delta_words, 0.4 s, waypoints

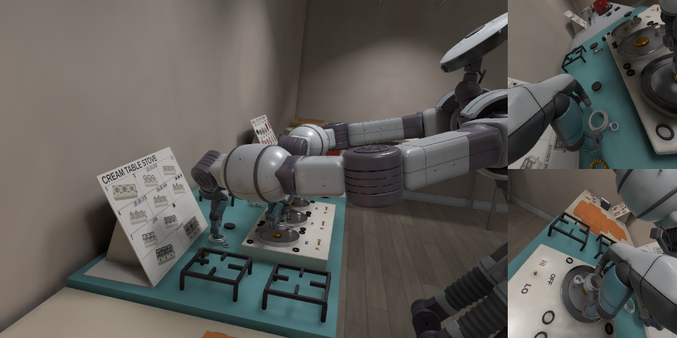R 109 451 1119, -1 100 -1, -43 -2 -90, 23, tips 24 28 133, 26 88 135, 9 55 79. L -77 487 1151, -1 100 2, 1 2 -100, 41, tips 21 -16 147, 22 -100 147, 9 -54 93. Base. Camera 532, 2 24 97, 100 -8 0

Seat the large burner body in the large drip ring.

R left 2 down 1 away 1 tipaway 0 close 15t501508498i501492498m500500500 L down 4 tipright 1 open 1t500500500i500500500m500500500 B500500500
